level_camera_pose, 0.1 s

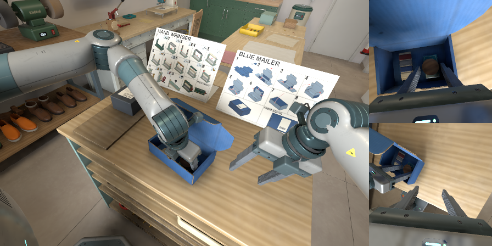R 202 426 259, -23 95 20, 91 29 -29, 78. L 40 544 373, 21 94 25, 76 0 -65, 68. Base. Camera 576, 4 69 72, 100 -6 0
R550606315477595520591529471078 L510636343521594525576500435068 B500500500

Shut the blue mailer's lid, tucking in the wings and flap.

L508625343521595524576500435068
